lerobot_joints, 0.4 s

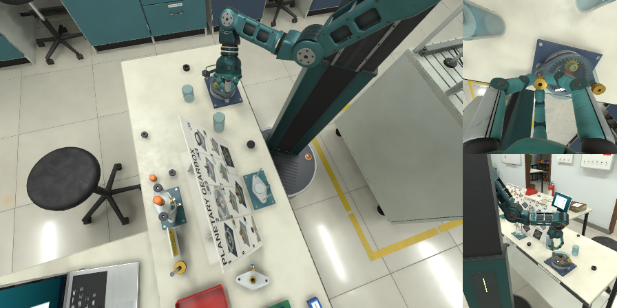R joints 104 23 68 37 -109 69, 48 -400 100, 1 0 -100, -97 -26 -1, 20, tips 0 -17 151, 16 9 152, -17 10 152. Torso joints 842. Base. Camera 595 -276 787, -37 -4 -93, -26 96 6
{"j1.pos": 103.7, "j2.pos": 23.4, "j3.pos": 68.3, "j4.pos": 37.2, "j5.pos": -109.4, "j6.pos": 68.6, "grip.pos": 14, "thumb_x.pos": 0.0, "thumb_y.pos": -17.4, "thumb_z.pos": 151.4, "index_x.pos": 16.2, "index_y.pos": 9.4, "index_z.pos": 151.6, "middle_x.pos": -16.5, "middle_y.pos": 9.5, "middle_z.pos": 151.8, "t1.pos": 842.3, "forward.pos": 0.0, "left.pos": 0.0, "turn_left.pos": 0.0}

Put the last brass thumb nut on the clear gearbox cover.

{"j1.pos": 103.7, "j2.pos": 23.1, "j3.pos": 68.5, "j4.pos": 37.1, "j5.pos": -109.2, "j6.pos": 68.4, "grip.pos": 3, "thumb_x.pos": 0.0, "thumb_y.pos": -8.2, "thumb_z.pos": 147.3, "index_x.pos": 3.2, "index_y.pos": 1.3, "index_z.pos": 144.5, "middle_x.pos": -4.4, "middle_y.pos": 2.5, "middle_z.pos": 145.6, "t1.pos": 842.3, "forward.pos": 0.1, "left.pos": 0.0, "turn_left.pos": 0.0}
